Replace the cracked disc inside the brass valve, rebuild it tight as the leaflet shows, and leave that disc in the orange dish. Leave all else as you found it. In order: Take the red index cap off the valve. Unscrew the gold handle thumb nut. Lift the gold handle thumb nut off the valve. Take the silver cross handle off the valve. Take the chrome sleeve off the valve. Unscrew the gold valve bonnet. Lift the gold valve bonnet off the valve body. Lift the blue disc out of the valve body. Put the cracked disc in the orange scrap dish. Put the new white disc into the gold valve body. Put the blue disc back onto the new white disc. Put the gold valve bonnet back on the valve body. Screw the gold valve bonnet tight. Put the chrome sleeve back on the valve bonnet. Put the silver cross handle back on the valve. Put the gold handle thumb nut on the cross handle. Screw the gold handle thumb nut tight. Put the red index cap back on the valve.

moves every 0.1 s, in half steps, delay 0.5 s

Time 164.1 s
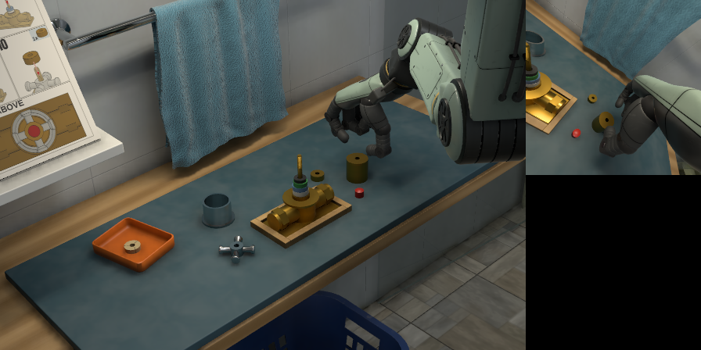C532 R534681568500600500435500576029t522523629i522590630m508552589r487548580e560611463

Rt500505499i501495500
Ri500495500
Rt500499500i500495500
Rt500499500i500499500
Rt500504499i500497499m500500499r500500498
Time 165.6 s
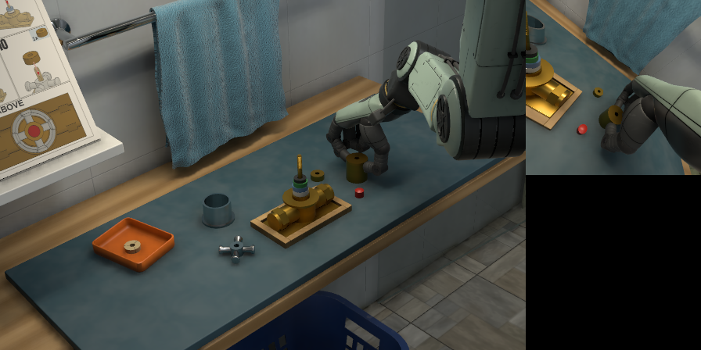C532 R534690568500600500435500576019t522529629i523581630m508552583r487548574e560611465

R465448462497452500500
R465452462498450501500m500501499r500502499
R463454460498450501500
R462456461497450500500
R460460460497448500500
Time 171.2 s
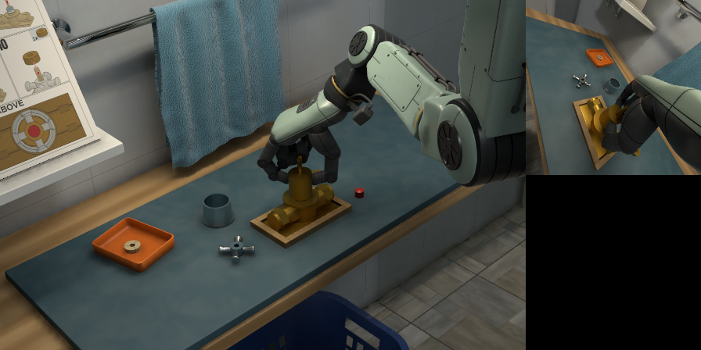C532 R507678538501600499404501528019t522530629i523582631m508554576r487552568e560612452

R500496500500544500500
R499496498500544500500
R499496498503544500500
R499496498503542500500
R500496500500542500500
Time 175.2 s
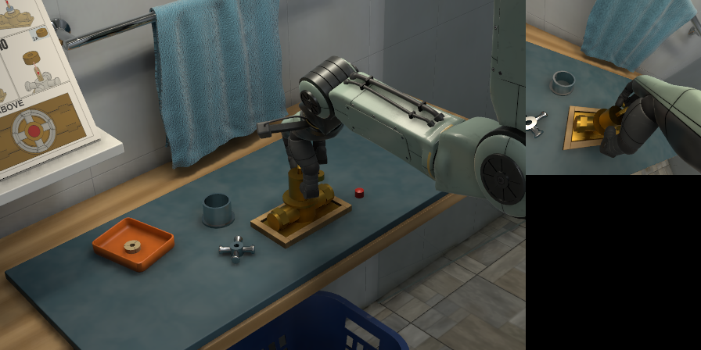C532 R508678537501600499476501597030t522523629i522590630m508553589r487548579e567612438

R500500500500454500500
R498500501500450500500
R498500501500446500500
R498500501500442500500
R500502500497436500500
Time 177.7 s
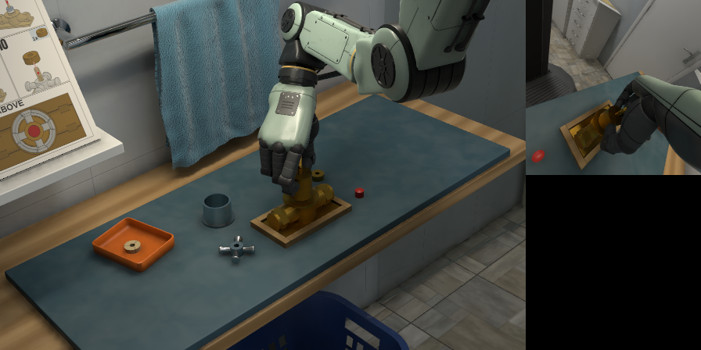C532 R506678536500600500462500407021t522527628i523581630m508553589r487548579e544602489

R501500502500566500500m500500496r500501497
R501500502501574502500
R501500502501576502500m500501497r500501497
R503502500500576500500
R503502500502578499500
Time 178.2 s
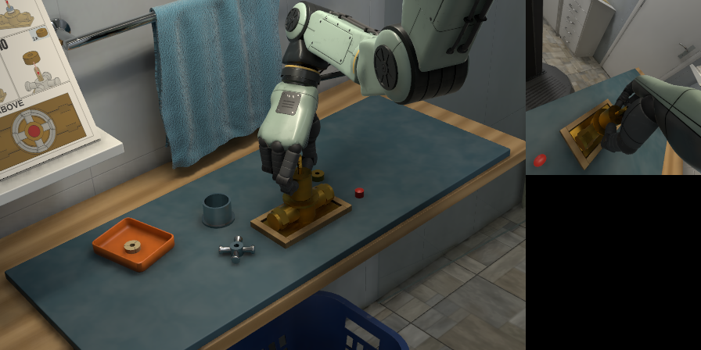C532 R506677537500600500452500412019t522529629i523581630m508553581r487548573e546603488

R503500500503578500500t502514495i503485494r500502499
R503500500503576500500
R502502499500574500500
R502502499500572500500
R502500499502568499500
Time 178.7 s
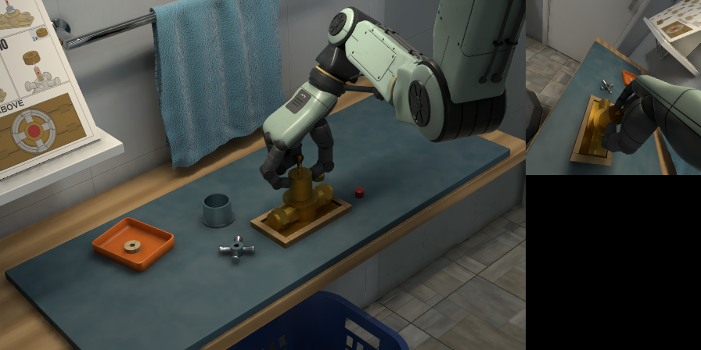C532 R506677537500600499410500456019t522530629i523582630m508553576r487550569e554609472

R502500499503560498500
R500502497502554499500
R500500497503552500500
R500500497502548499500
R500500497502544499500
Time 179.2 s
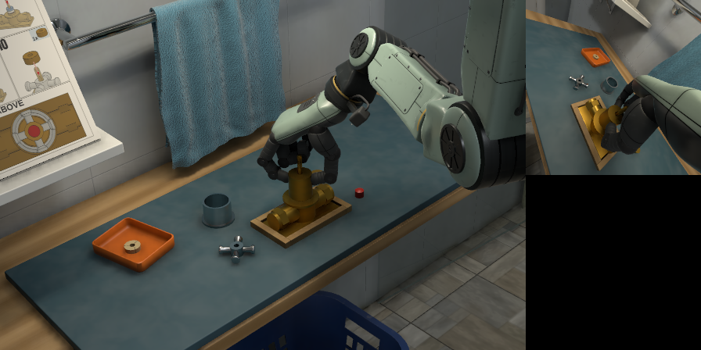C532 R507677538500600499406500534019t522530629i524581631m508554576r487552567e560612451

R500500497502544499500
R500500497500544500500
R500500497500542500500
R499500498500542497500
R499500498500544497500
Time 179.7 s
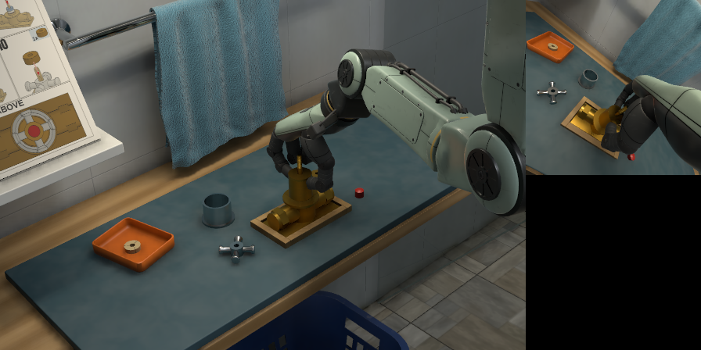C532 R507677537499600500433500574019t522530629i524582631m508554576r487552567e564612439

R500500497499548498500
R499500498499550498500
R499500498500552497500
R500502497500556497500
R499502498499562498500
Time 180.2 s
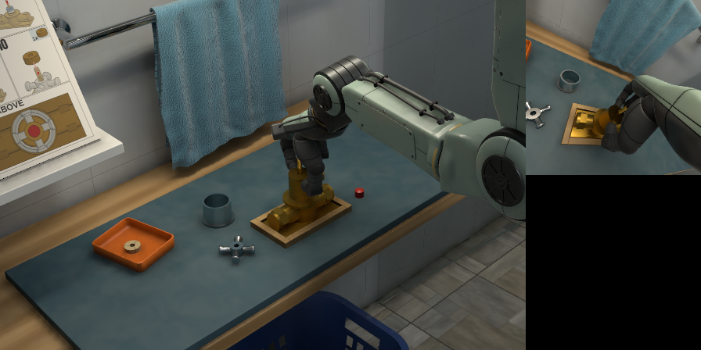C532 R508678537499600500473500596019t522530629i524582631m508554576r487552567e567611437

R499500498499570498500
R499500498499574498500
R499502498499576498500
R499500498496576498500
R499500498496578498500
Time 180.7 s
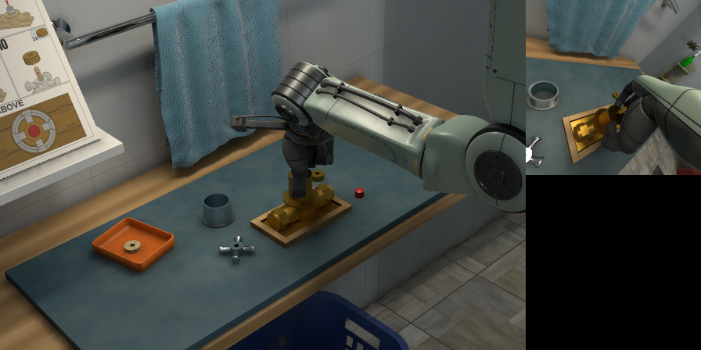C532 R508678536499600500522500598019t522530629i524582631m508554576r487552567e565612443

R497500500498574497500t501511496i501488495
R499500498499552498500t500504499i500495499
R500500500497526500500t500499500i501500500
R500500500497506500500i501500500
R502500499497492500500t500499500i500501500
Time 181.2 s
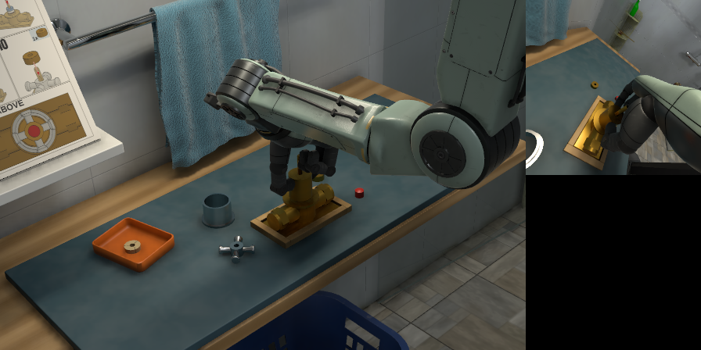C532 R508678536499600501580500560019t523530629i524582631m508554576r487552567e550611457

R501500502499474498500
R501502502500460500500t500497500i500502500
R503502500500444500500t499493500i499507499m500499503r500499503
R503500500500432500500t499493501i499507499m500499508r500498506
R503498500501426502500t500497500i499504500m500498509r500499506
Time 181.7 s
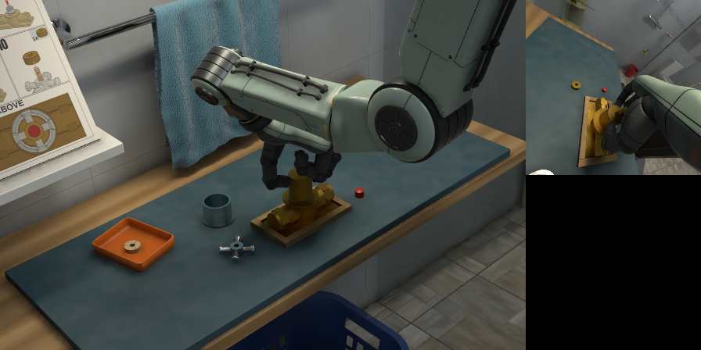C532 R507678536500600501597500524021t522528629i524583631m508554576r487552567e541609466

R501498502501424502500t500501499m500500507r500499506
R501500502501426502500m500500505r500499506
R501500502501428502500m500501504r500498505
R501500502503434500500
R500500503503440500500
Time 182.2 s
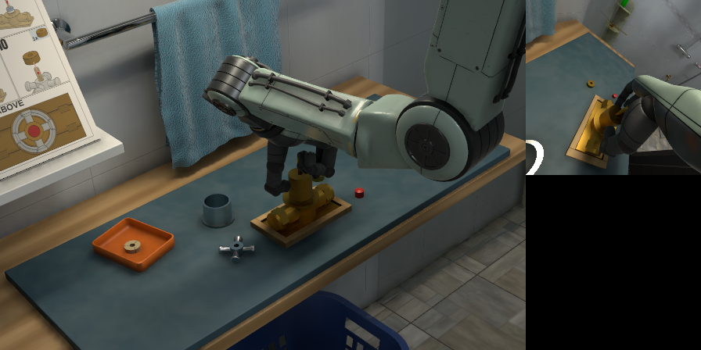C532 R508678536500600499582500557029t522523629i523588630m508553578r487551569e550611457

R500500503501444502500
R500500503501450502500
R498498501501452502500
R500500500501454502500
R501500502501456502500
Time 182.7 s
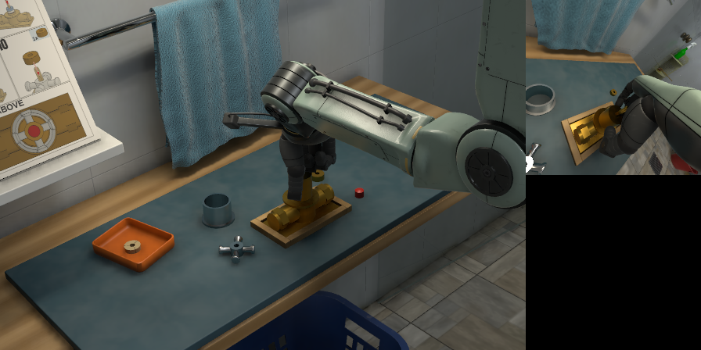C532 R508678536501600499520501598030t522522629i522590631m508553589r487548579e564612444

R500498503500456503500
R498500501498456501500
R498500501500456500500
R498500501500456500500
R498500501500454500500
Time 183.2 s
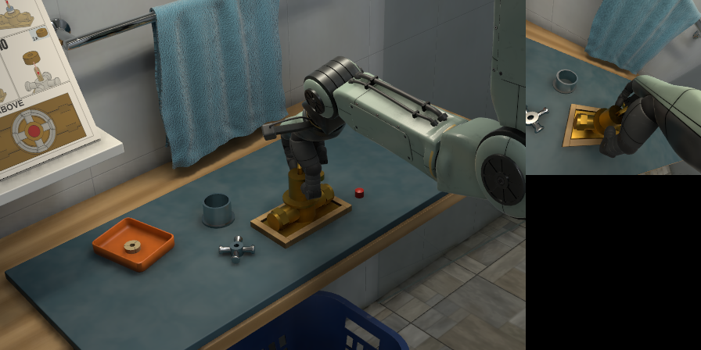C532 R508678537501600500471500596030t522522629i522590631m508553589r487548579e567611438

R498500501500452500500
R498500501500448500500
R500502500498444501500
R498500501498438501500
R498500501499430498500
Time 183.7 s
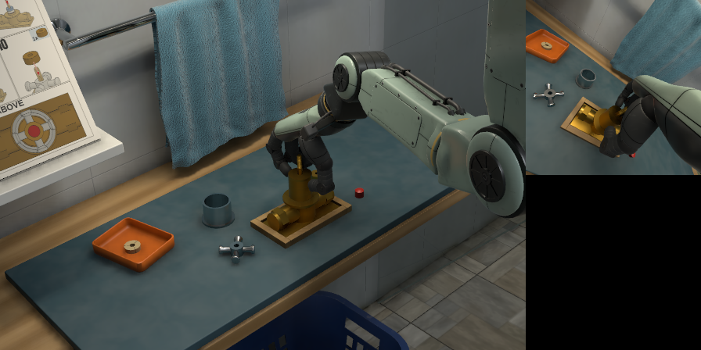C532 R507678537500600500434500575030t522522629i522590631m508553589r487548579e564612439

R498500501499426498500
R497500500499426498500
R497500500499426498500
R499500498497424500500
R499500498498424497500
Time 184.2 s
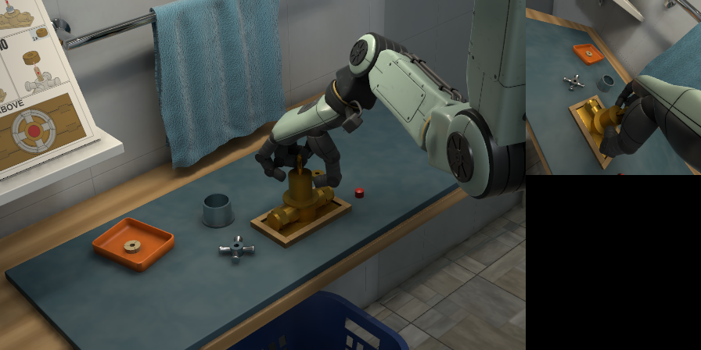C532 R507678537500600500405499532030t522522629i522590631m508553589r487548579e560612450

R499500498498426497500
R499498498499426498500t500504500i500496500
R499498496499424498500t500505500i500495500
R499500496498438497500
R499500498499458496500t501504500i501495500
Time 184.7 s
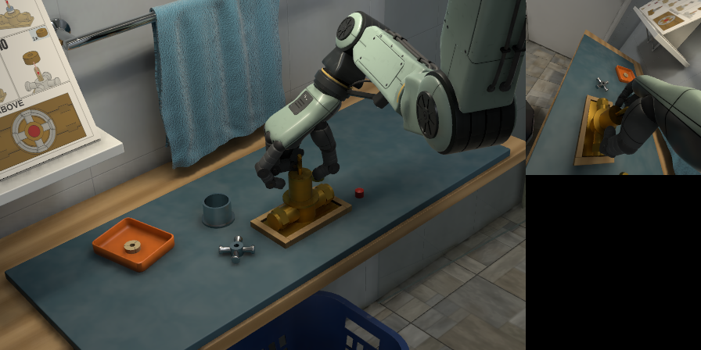C532 R506678537499600501405500468030t522522629i522590631m508553589r487548579e555609471

R500500500500478497500t500499500i501495500
R502500499499492498500t500498500i501495500
Rt500502499i500497499
Rt501510498i501493497m500500497r500501497
Rt501511497i502491495m500500496r500500496
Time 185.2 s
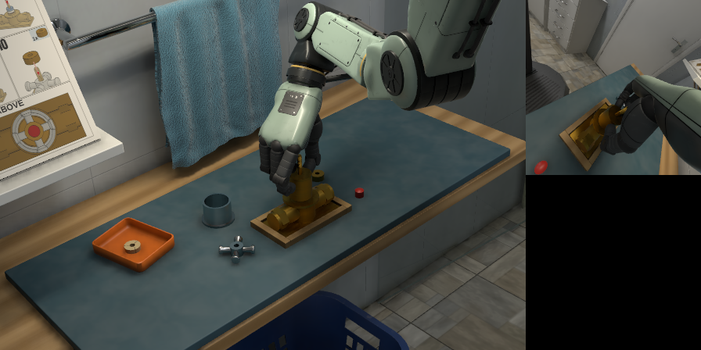C532 R506678537499600500453500412024t522526629i522586631m508553589r487548579e546603487

Rt500505498i501494497m500500496
R500500500502504499500t500506499i501493498m500500496r500500497
R500498500500522500500m500500496r500500497
R500498500500542500500i501492498m500500496r500500497
R501500502500560500500t500507498i501491497m500500496r500501497
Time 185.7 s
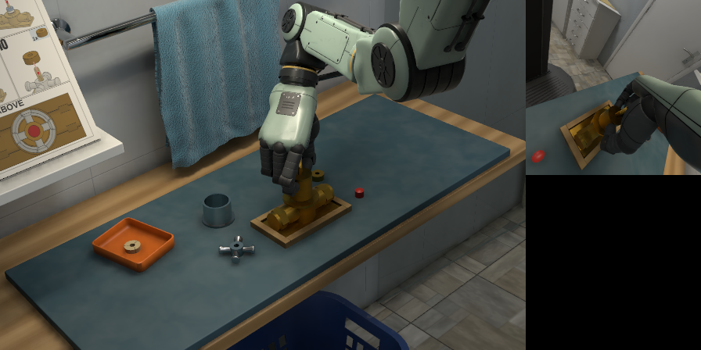C532 R506678536500600500462500407021t522527629i523582631m508553588r487549579e544602489

R501500502500572500500t501508497i502490496m500500496r500501497
R501500502501576502500t501510497i502489496m500500497r500501497
R501502502501576502500t501511496i502488495m500501497r500501497
R503500500501576502500t501513495i502486494
R503500500501578502500t501514495i502485494r500501498
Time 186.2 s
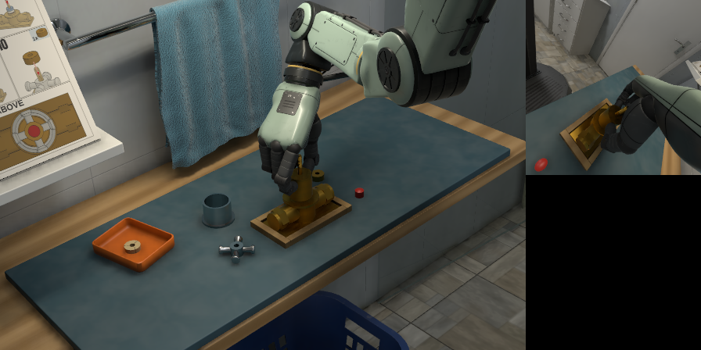C532 R506678537500600500447500415020t522528629i523582631m508553581r487549573e546603487

R503500500502578499500r500501499
R502500499502576499500
R502500499503572500500
R502500499503570500500
R502500499503564500500
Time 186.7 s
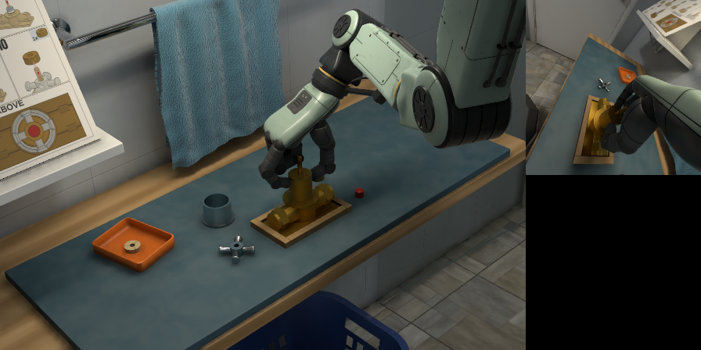C532 R506678537500600499404500471020t522529629i523582631m508554576r487550568e555610469

R502500499503556500500
R502500499502552499500
R502500499502548499500
R502500499502544499500
R502500499502544499500
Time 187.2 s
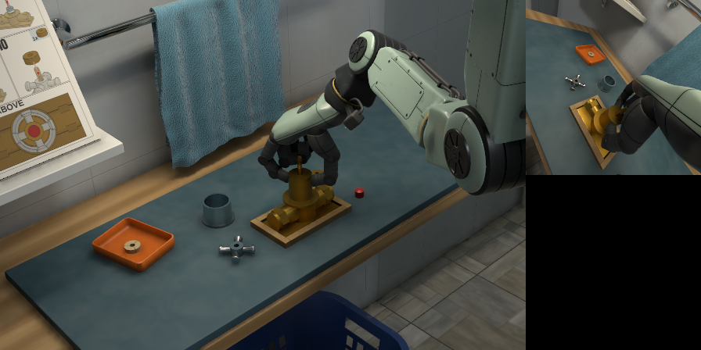C532 R507678537500600499409501541020t522529629i523582631m508554576r487551567e561612448

R500500497502544499500
R500500497500542500500
R502500499500544500500
R502500499500544500500
R500500497500546500500
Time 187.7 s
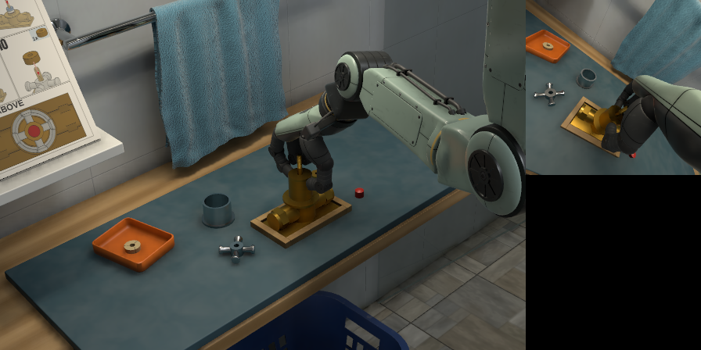C532 R507678537500600499440500580020t522529629i523582631m508554576r487551567e565612439

R500500497500548500500
R499500498500550500500
R500500497499556498500
R500500497499560498500
R499500498499566498500
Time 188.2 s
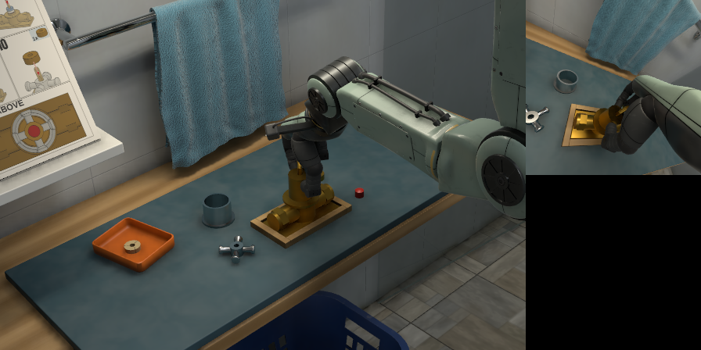C532 R508678537500600500478500598019t522529629i523582631m508554576r487551567e567611438

R499500498499572498500
R499500498500576500500
R499500498500576500500
R499500498497578500500
R499500498497578500500
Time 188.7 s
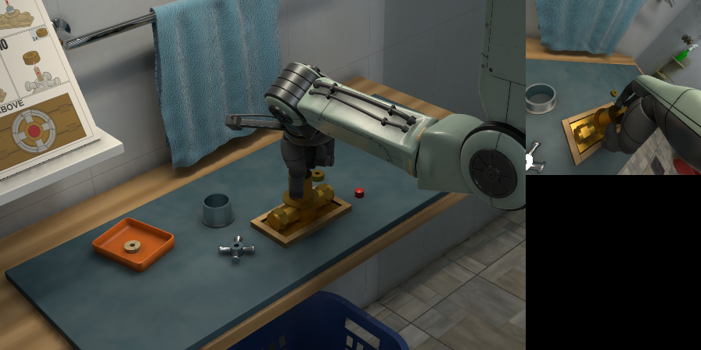C532 R508678536499600500529500596019t522529629i523582631m508554576r487551567e564612445

R499500498497562500500t501507498i501492498
R500500500497536500500t500500499i500499500
Rt500499500i500501500
R502500499497496500500
R500500500497482500500t500499500
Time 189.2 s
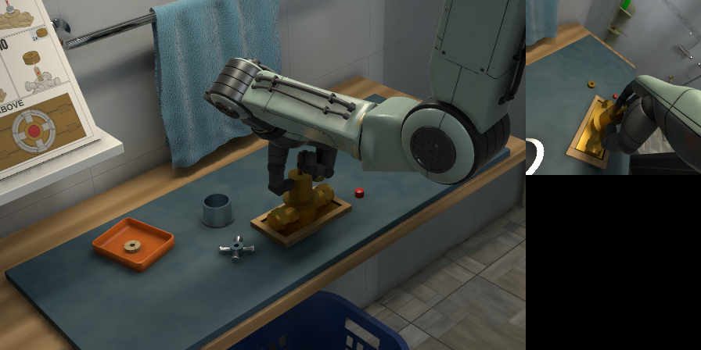C532 R508678536499600501585500552019t522529629i523582631m508554576r487551567e548611459

R501500502500466500500i500501500
R503500500501450502500t499495500i499505499m500500501r500500501
R503500500500436500500t499493501i499507499m500499506r500498506
R501500502500428500500t499495501m500498509r500499506
R501500502501424502500t500499499i500502500m500498509r500499507
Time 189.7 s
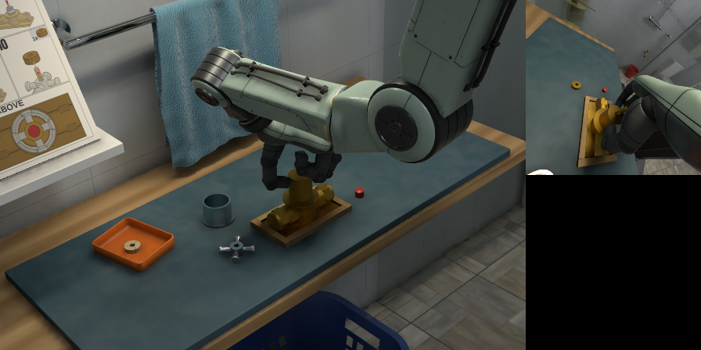C532 R507678536500600500597500526022t522528629i523584631m508554576r487551567e541609465

R501500502501424502500t501502499m500500507r500499506
R501500502501426502500r500499505
R500500503501432502500m500501502r500499503
R500500503501438502500m500500501
R500500503502442503500r500500501
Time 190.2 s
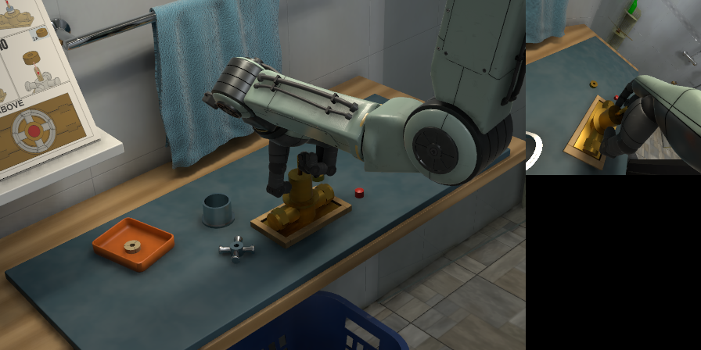C532 R508678536501600499577500564031t521522630i522590630m508553580r487550571e552611455

R500498503502448503500m500500501
R500498500501452502500
R500500500501454502500
R498500501501456502500
R500500503501456502500
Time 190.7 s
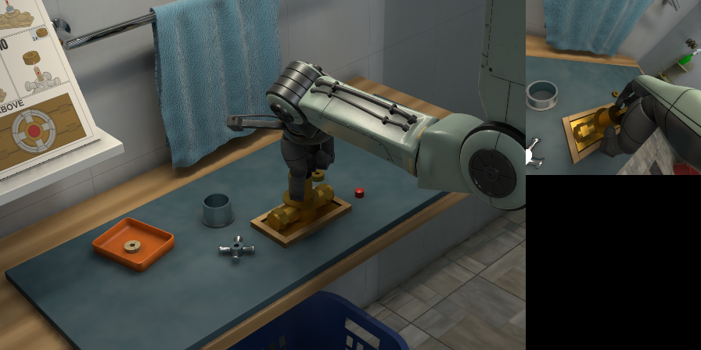C532 R508678537501600499513501599030t522523629i522590630m508553589r487548579e565612443

R500500503500456500500
R498500501498456501500
R498500501498456501500
R498500501500454500500
R500500500500452500500
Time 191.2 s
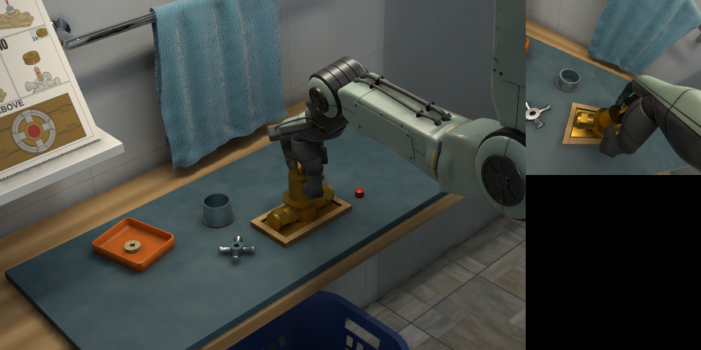C532 R508678537500600500471500596030t522523629i522590630m508553590r487549580e567611437

R500500503500450500500
R498500501500446500500
R498500501500442500500
R498500501497434500500
R497500500497426500500
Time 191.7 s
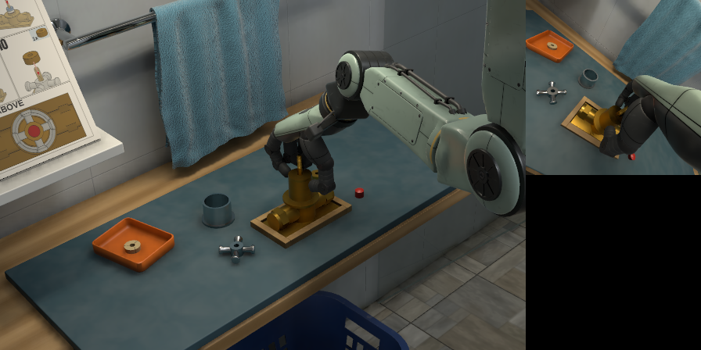C532 R507678537500600500430500571030t522523629i522590630m508553590r487549580e564612440

R497500500499424498500
R499500498499426498500
R499500498499426498500
R499500498498424497500
R499500498498424497500
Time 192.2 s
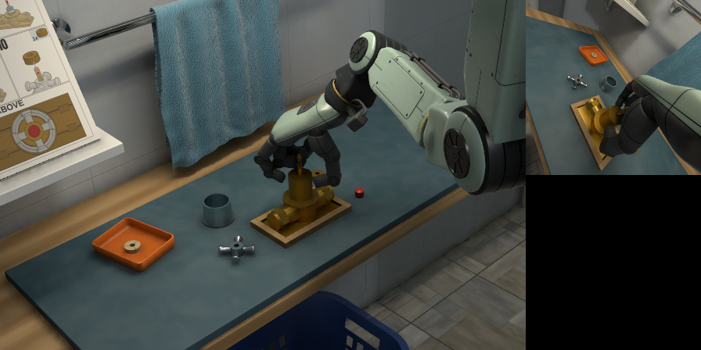C532 R507678537500600501403500524030t522523629i522590630m508553590r487549580e560612452

R499500498499426498500t500502500i500497500
R499500498499426498500t500504500i500495500
R499498498498430497500i500495500
R499498498498450497500t500505500i501495500
R500500497499470498500i501495500
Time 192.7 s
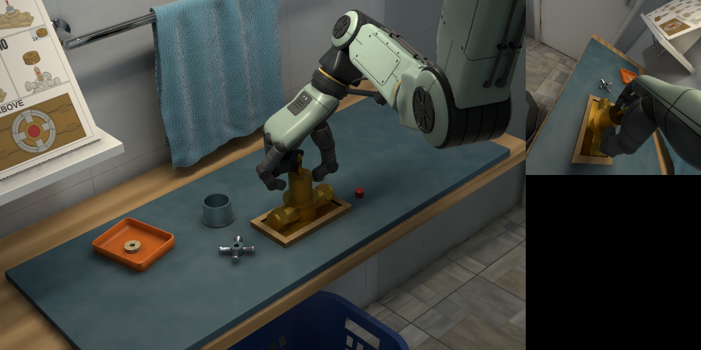C532 R506678537500600501412500453030t522523629i522590630m508553590r487549580e554609473

Rt500498500i501495500
Rt500499499i500499499
R500500500500500497500t501506498i501494498m500500497r500500498
Rt501513496i502490495m500499496r500500496
Rt501515496i502487495m500500496
